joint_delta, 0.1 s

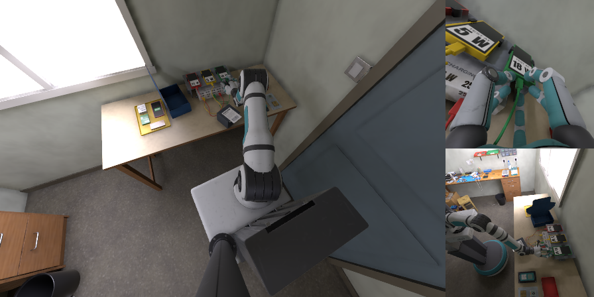R joints 26 71 77 -24 -50 121, 840 -295 949, 98 -13 -18, -18 -93 -31, 35, tips 0 -26 146, 25 -8 147, 15 21 146, -15 21 147, -25 -8 146. Torso joints 769. Base. Camera 1 157 1696, 41 -20 -89, -44 -90 0

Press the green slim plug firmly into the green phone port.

R499503494500503501501t500500500i500500500m500500500r500500500l500500500
